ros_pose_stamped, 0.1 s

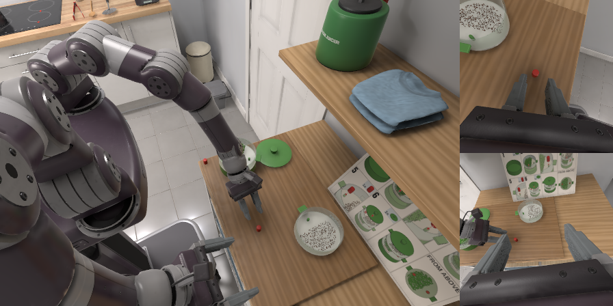R 243 -407 305, 82 -4 -58, -5 -100 1, 94. L 384 -242 85, 1 -61 -79, -100 -1 0, 34. Base. Camera 198 -515 838, 25 55 -80, 88 -47 -5
right_pose: {position: {x: 0.2432, y: -0.4067, z: 0.3055}, orientation: {x: 0.888, y: -0.020, z: 0.460, w: 0.015}}
right_gripper: {position: 0.0940}
left_pose: {position: {x: 0.3840, y: -0.2418, z: 0.0855}, orientation: {x: 0.673, y: -0.665, z: 0.230, w: 0.226}}
left_gripper: {position: 0.0338}
base: {forward: 0.0000, left: 0.0000, turn_left: 0.000}

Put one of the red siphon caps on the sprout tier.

right_pose: {position: {x: 0.2435, y: -0.4066, z: 0.3054}, orientation: {x: 0.887, y: -0.019, z: 0.460, w: 0.015}}
left_pose: {position: {x: 0.3848, y: -0.2411, z: 0.0857}, orientation: {x: 0.672, y: -0.665, z: 0.234, w: 0.227}}
